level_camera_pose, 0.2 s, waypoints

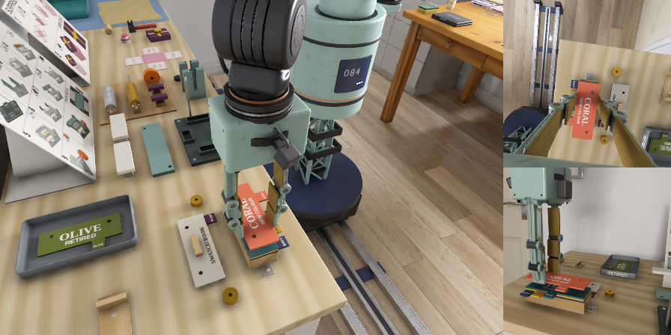R 11 465 372, 0 100 0, -93 0 -37, 55. Camera 552, 1 68 74, 100 -1 0
R503616343500600500407500463055

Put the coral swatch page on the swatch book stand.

R503617343500600500407500463044
